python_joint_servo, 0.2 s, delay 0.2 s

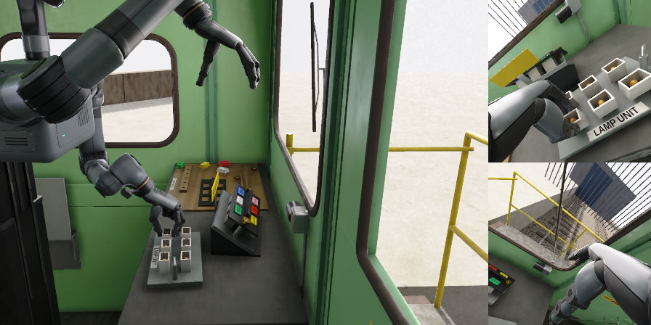R joints 80 65 -35 95 -108 100 -139, 562 -152 519, 0 0 -100, 100 0 0, 96, tips 17 -13 122, 29 106 123, 6 107 125, -18 107 121. L joints -6 13 -61 115 -34 -87 71, 370 -3 58, 1 -3 -100, -97 -22 0, 21, tips 16 -26 124, 25 -63 125, 6 -64 124, -14 -43 56. Torso joints 776. Base. Camera 655 -1095 639, -5 95 -31, 100 6 1
right.servo_j([1.400, 1.129, -0.604, 1.654, -1.881, 1.739, -2.430])
right.gripper.move(0.096)
right.move_thumb(0.017, -0.013, 0.122)
right.move_index(0.029, 0.106, 0.123)
right.move_middle(0.006, 0.107, 0.125)
right.move_ring(-0.018, 0.107, 0.121)
left.servo_j([-0.103, 0.222, -1.066, 2.006, -0.585, -1.526, 1.243])
left.gripper.move(0.021)
left.move_thumb(0.016, -0.026, 0.124)
left.move_index(0.025, -0.063, 0.125)
left.move_middle(0.006, -0.064, 0.124)
left.move_ring(-0.014, -0.043, 0.056)
torso.move(0.776)
base.move(0.000, 0.000, 0.000)

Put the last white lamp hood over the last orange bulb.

left.servo_j([-0.103, 0.221, -1.065, 2.004, -0.586, -1.524, 1.244])
left.gripper.move(0.017)
left.move_ring(-0.013, -0.043, 0.056)
